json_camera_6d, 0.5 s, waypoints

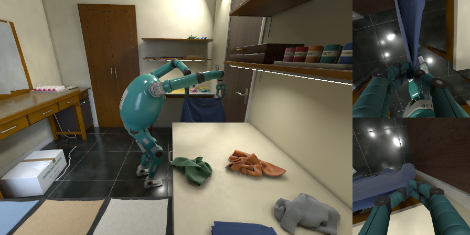R 444 -190 1563, 17 91 39, 98 -11 -19, 0, tips 0 -7 146, 12 1 146, -12 4 146. L 98 -197 1558, -1 93 37, -22 36 -91, 0, tips 0 5 146, 12 -9 146, -12 -7 148. Base. Camera 1347, 1 -93 -36
{"right": {"position": [0.444, -0.190, 1.563], "rotation": [0.128, -0.411, 0.903, 0.977, -0.105, -0.186], "gripper": 0.000, "thumb": [0.000, -0.007, 0.146], "index": [0.012, 0.001, 0.146], "middle": [-0.012, 0.004, 0.146]}, "left": {"position": [0.098, -0.197, 1.558], "rotation": [0.976, 0.090, -0.200, -0.219, 0.357, -0.908], "gripper": 0.000, "thumb": [0.000, 0.005, 0.146], "index": [0.012, -0.009, 0.146], "middle": [-0.012, -0.007, 0.148]}, "base": [0.000, 0.000, 0.000]}

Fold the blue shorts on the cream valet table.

{"right": {"position": [0.444, -0.193, 1.562], "rotation": [0.136, -0.414, 0.900, 0.974, -0.112, -0.199], "gripper": 0.000, "thumb": [0.000, 0.025, 0.126], "index": [0.012, -0.020, 0.133], "middle": [-0.012, -0.017, 0.134]}, "left": {"position": [0.090, -0.197, 1.557], "rotation": [0.974, 0.099, -0.204, -0.226, 0.355, -0.907], "gripper": 0.000, "thumb": [0.000, -0.025, 0.126], "index": [0.012, 0.014, 0.135], "middle": [-0.012, 0.018, 0.134]}, "base": [0.003, -0.001, 0.001]}
